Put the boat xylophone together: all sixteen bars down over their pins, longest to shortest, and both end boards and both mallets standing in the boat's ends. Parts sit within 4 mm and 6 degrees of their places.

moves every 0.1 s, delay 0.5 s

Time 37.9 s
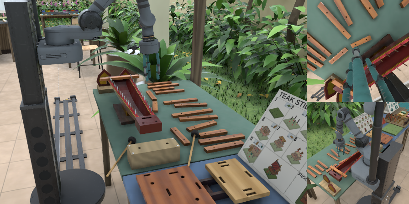C522 R501612612506600502533500406056e474484603

R545523475
R544523475500500499500
R543522475
R541520477499500499500
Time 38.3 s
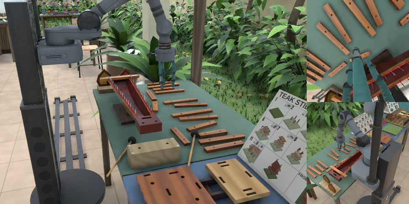C522 R521620601505600503533501406056e486497594

R535517481
R524512487
R514507492
R507503497
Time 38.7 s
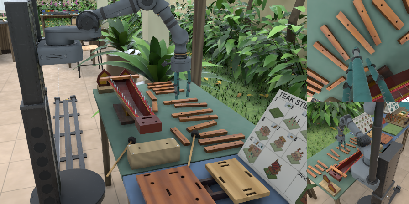C522 R542631590504600503534501406056e494516587

hold
hold
hold
hold
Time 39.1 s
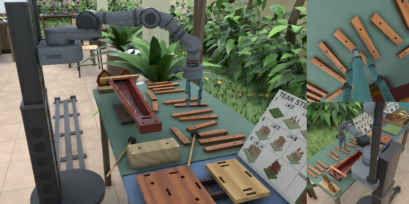C522 R551636585504600502534501406056e497532584

R501506500
R501513499
R501521499500500501500
R501525499
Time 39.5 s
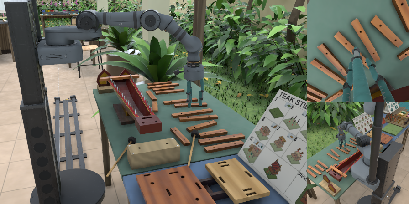C522 R552636585505600502534500406056e497532584

R500523499
R501515499
R501507500
hold
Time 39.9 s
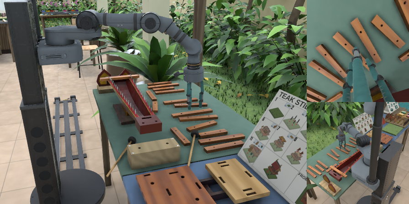C522 R552641585505600502534500406056e497539584

hold
R500500500500500500474
hold
hold
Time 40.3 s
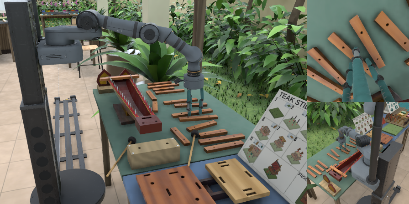C522 R552648584504600502534501406056e496548584

hold
hold
hold
hold
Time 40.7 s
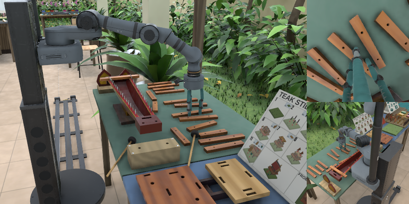C522 R552648584504600502534501406048e496549584

hold
hold
hold
R500494500
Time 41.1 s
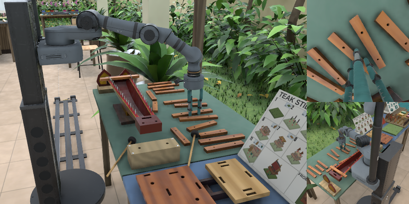C522 R552648584504600502534501406041e496549584

R500485500
R498470501
R493459504
R482455510
R471458516e489436506
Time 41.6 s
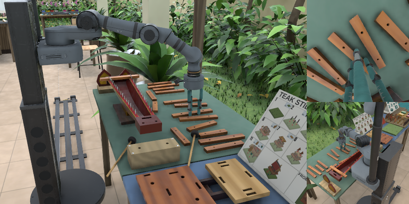C522 R552648584504600502534500406041e496547584

R462463521e483441508
R457468522
R456472523
R455475525
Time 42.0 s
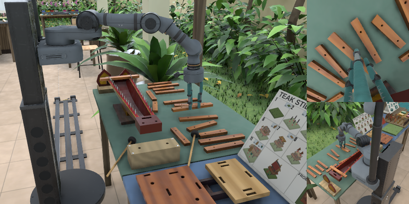C522 R549632586506600502534500406041e496525585

R454478526
R453481526
R452485527
R451490528
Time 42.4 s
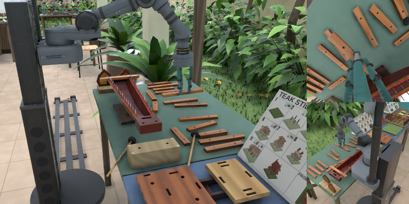C522 R532617595506600502534500406041e487500589

R450494528500500501500
R450497528
R450499528
R450501527e480492524
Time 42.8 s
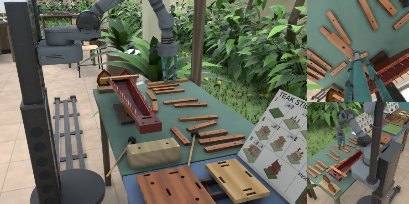C522 R512608606506600502533500406041e476486596

R451501527e478494523
R451500527500501501500e474496522
R450501527
R449503527
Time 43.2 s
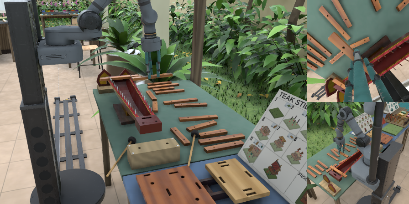C522 R493607616506600502533500406041e466478606

R452505524
R458506521e473508511
R473510514e483510506
R487513506
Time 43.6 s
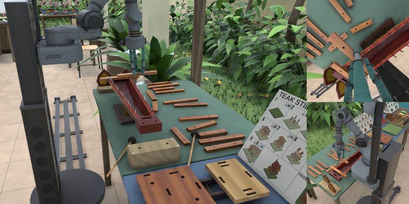C522 R469606629506600501533499405041e453476615

R496510501
hold
hold
hold
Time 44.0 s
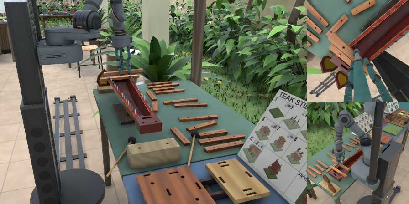C522 R453607637506600501533499406041e440478619

R501503501
R502508502500500501500
R502511502
R501512501
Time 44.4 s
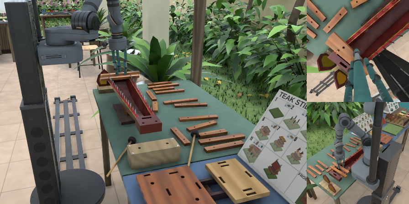C522 R451611638505600502532500405041e441480620

R500511500
R499508499
R500504500500500500500
hold
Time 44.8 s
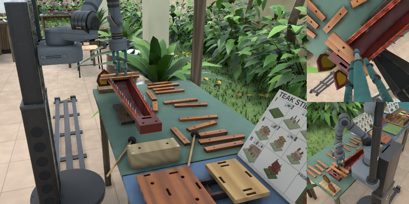C522 R451614638504600501533500405041e442483622

hold
R500501500
hold
hold
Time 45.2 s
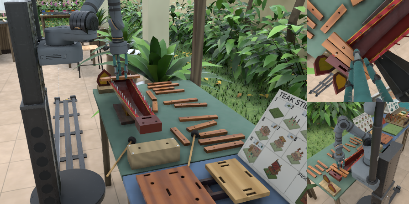C522 R451617638504600501533500405041e443486623

R500501500499500500510
R500501500499500500508
hold
R500501501500500500500
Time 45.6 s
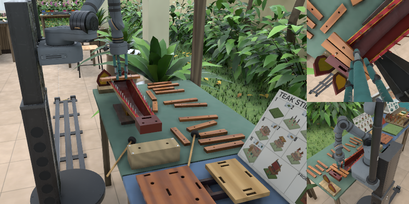C522 R451617638504600502532500405041e443486623

R500500500
R500494500
R502488502500500500507
R512483510
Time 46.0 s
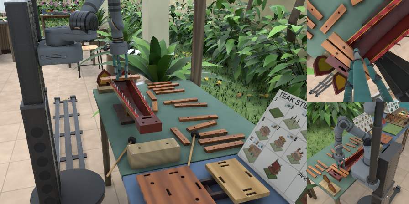C522 R451617638504600501532500405048e443486623

R523482519
R533487528
R539493533e517506509
R541499534499499499500
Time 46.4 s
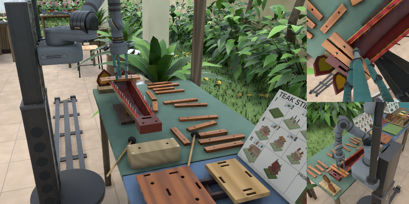C522 R451615638504600501532500405049e443484623

R542504533
R542510534
R541515534
R539520532
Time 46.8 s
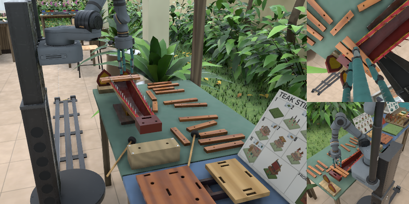C522 R464609650503600501532500405056e450481627

R538523531501499498500
R538526531
R538527531
R537527531
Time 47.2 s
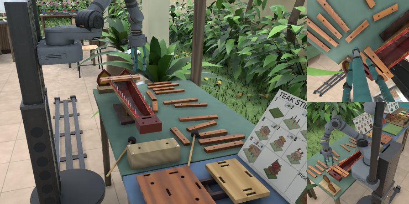C522 R479612663503600500533499406056e459491636

R537526530
R535524528501499498500
R531522525
R522517518
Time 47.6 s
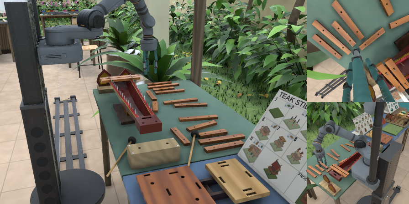C522 R497623679503600501534499406056e469507646

R514511511
R507504505
R503501502
hold
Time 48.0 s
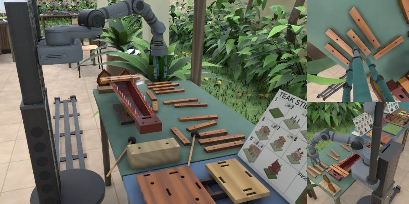C522 R512633691503600501535500406056e474528655

hold
hold
hold
R500506500
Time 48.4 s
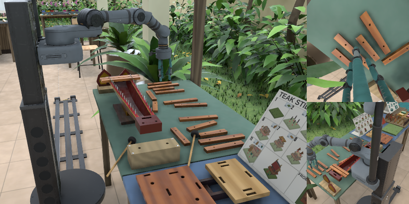C522 R515636694504600501535500406056e474535657

R499514500
R498522500500499500500
R499525501
R499522500
R500515500
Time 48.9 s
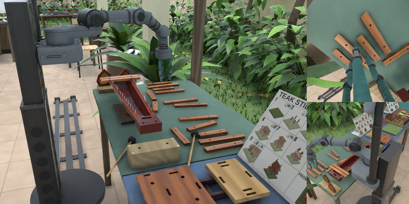C522 R515636694505600502535500406056e474536657

R500507500
R501502500
hold
R500500500500500500474
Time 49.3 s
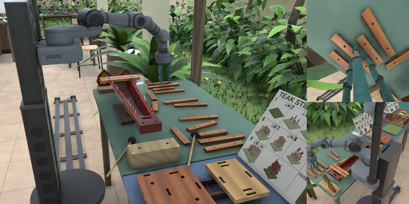C522 R515647694505600501536500407056e473545657

hold
hold
hold
hold
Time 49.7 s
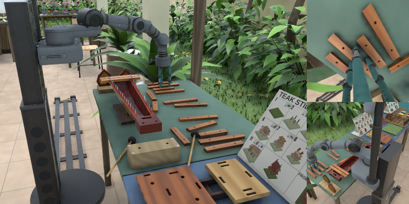C522 R515649694505600502536500407056e473547657

hold
hold
hold
hold
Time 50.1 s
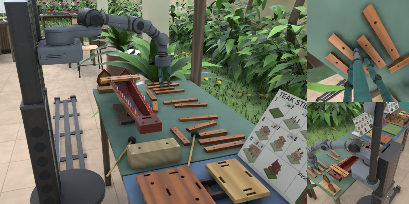C522 R515648694505600502536500407042e473547657

hold
R500494500
R500485500
R499470498
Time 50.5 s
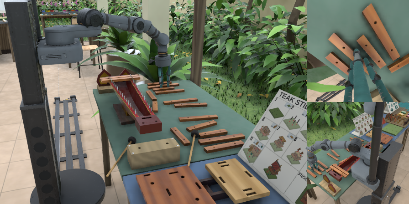C522 R515649694505600502536500407041e473547657

R495458495
R487453488
R479455480
R473459473
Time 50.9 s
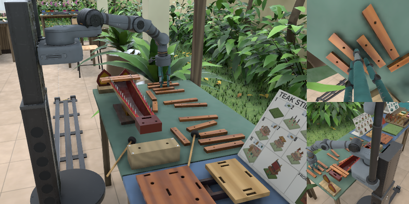C522 R515646694505600502536500407041e474543657

R469463468499501501500e485449473
R467468466
R465472465
R463478464
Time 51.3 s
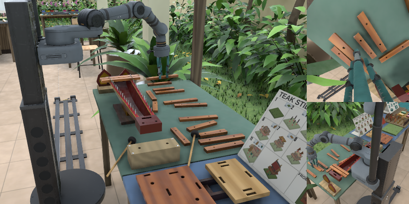C522 R510627689506600502536500407041e473519653

R462483462499501502500
R461488460
R461493460
R460497460500501501500
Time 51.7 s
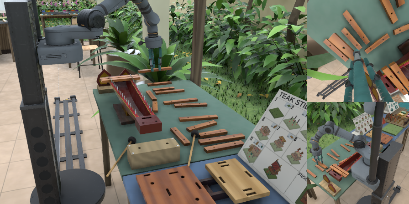C522 R497613675506600502535500406041e465498640

R460499460
R460500460499501501500
R461500460
R463501463e480495477
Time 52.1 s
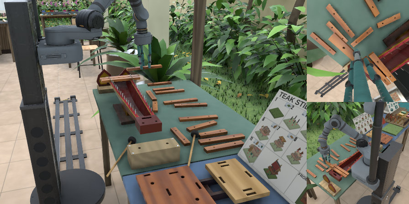C522 R478607655506600502534500406041e456485629

R467503467e480500475
R478508477e488505484
R490512490
R497510498
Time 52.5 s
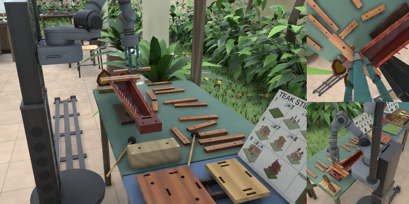C522 R464607640506600502533500406041e448478619

hold
R500500500
hold
hold
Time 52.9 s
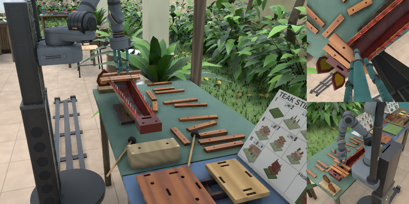C522 R454610630505600502533500406041e442480612

R501504500500501501500
R500508499
R500511500
R499511500
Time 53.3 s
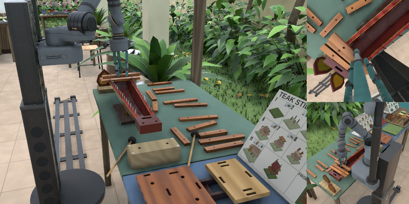C522 R454610630505600501533500406041e442480613

R499510500
R500508500
R501505500
hold
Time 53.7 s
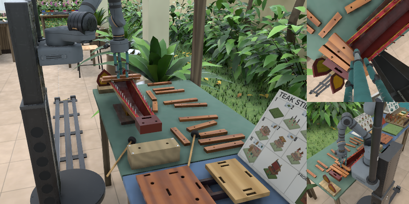C522 R454614630504600501532500405041e443483614

hold
hold
R500500500500500500510
R500500500500500500508
